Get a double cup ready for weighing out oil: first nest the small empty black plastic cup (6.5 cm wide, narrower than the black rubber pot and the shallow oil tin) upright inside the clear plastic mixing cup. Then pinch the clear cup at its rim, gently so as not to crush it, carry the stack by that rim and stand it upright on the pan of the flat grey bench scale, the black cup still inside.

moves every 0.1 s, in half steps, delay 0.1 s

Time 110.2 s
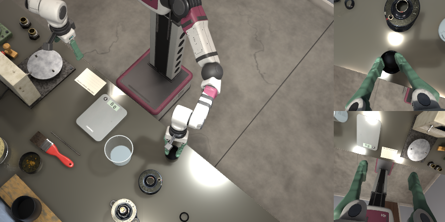C568 R420770420500600500424500565100e427733477 L519837340491591459402500522024e557794412

hold
L500510500500500500500
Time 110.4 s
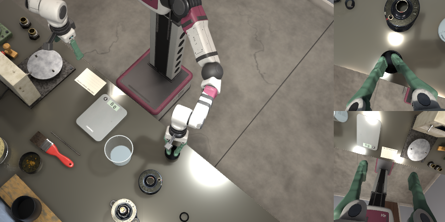C568 R420770420500600500424500565100e427733477 L519837340491591459402500522013e557794413

L500520500503500501500
L499528503506500498500
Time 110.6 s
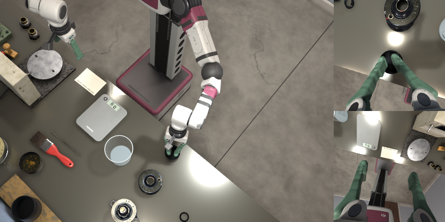C568 R420770420500600500424500565100e427733477 L519839340491591459402500522013e557794413

L499532503506500498500
L499528503504500500500
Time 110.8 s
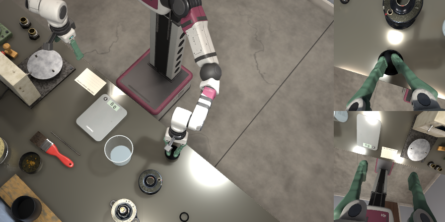C568 R420770420500600500424500565100e427733477 L519843341492592462402500522013e555796413

L499520503503500501512
L501510502502500499500
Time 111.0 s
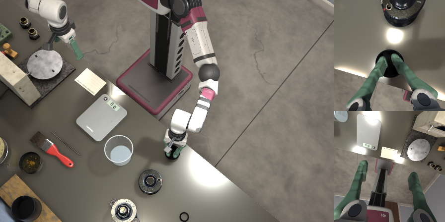C568 R420770420500600500424500565100e427733477 L519845341491593463402500522013e554797413

hold
L500500500
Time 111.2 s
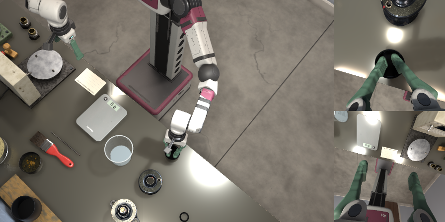C568 R420770420500600500424500565100e427733477 L519846341492593464402500522016e554797413

hold
hold
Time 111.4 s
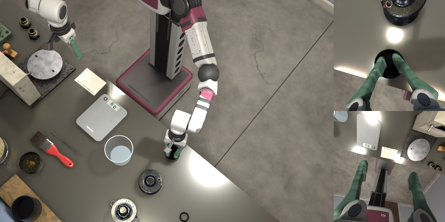C568 R420770420500600500424500565100e427733477 L519846341492593464402500522021e554797413

hold
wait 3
L496484500500502500500
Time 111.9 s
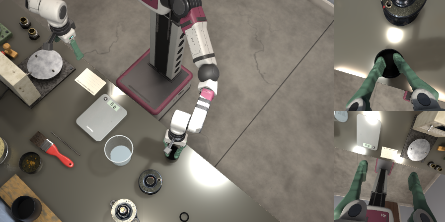C568 R420770420500600500424500565100e427733477 L519846341492593464402500522021e554797413

L491464501498504501500
L486440500498504501500
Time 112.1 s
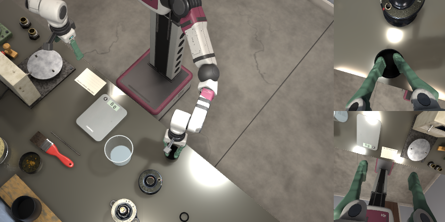C568 R420770420500600500424500565100e427733477 L519843341491593464403500523021e554797412

L478422500497506499500
L464410500497508499500
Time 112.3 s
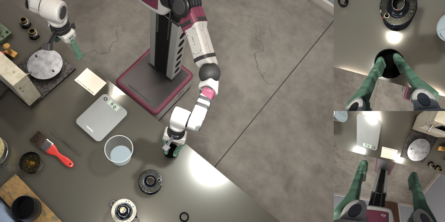C568 R420770420500600500424500565100e427733477 L516834341490592463403500525021e554792411

L452408500498510501500
L434422497498512501500
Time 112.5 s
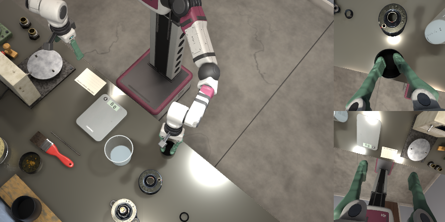C568 R420770420500600500424500565100e427733477 L511823341489592462404500529021e551788408

L415440498498514501500
L401466498498514501500
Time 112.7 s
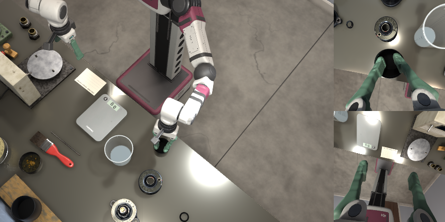C568 R420770420500600500424500565100e427733477 L502816340486592462406500534022e544786405

L394486497498514501500
L392496499498514501500
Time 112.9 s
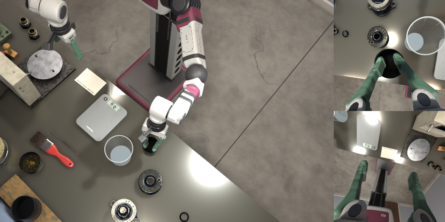C568 R420770420500600500424500565100e427733477 L493815340484591463407500538022e539786404

L394500497497514499500
L405502497498512501500
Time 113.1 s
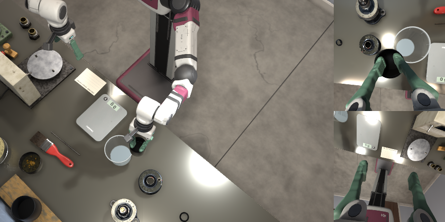C568 R420770420500600500424500565100e427733477 L478815339482591463410500544022e524784403

L419502500498510501500
L441502500498508501500
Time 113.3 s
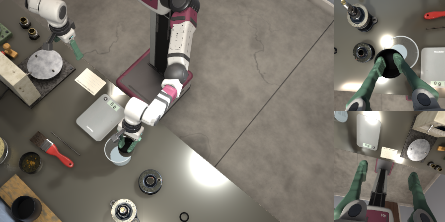C568 R420770420500600500424500565100e427733477 L471815339481591464412500547022e520783403

L464500500
L484500498
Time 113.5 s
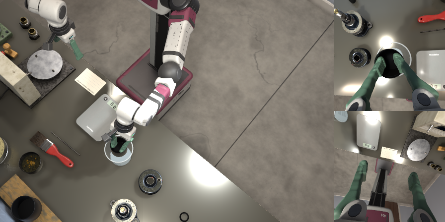C568 R420770420500600500424500565100e427733477 L465815339480591464413500549022e514781404

hold
hold
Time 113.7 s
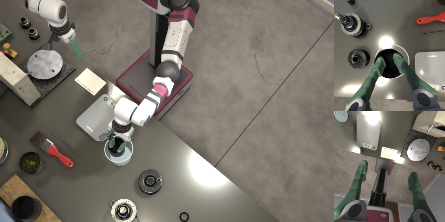C568 R420770420500600500424500565100e427733477 L463815339480591464413500549022e512780404

hold
hold
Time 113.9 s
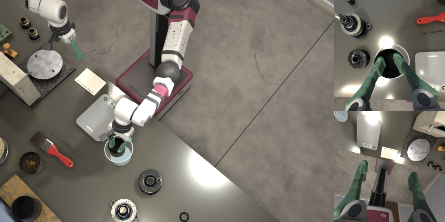C568 R420770420500600500424500565100e427733477 L464815339480591464413500549022e512780404

L500516500502500499500
L500534500503500498500
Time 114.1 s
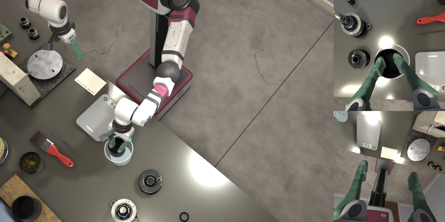C568 R420770420500600500424500565100e427733477 L464816339480591464413500549022e512780404

L498554501505500497500
L500570500505500497500
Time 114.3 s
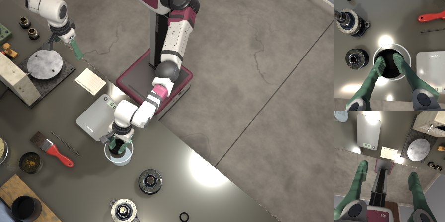C568 R420770420500600500424500565100e427733477 L464822339481592466413500549022e511781404

L500576500
L501574502
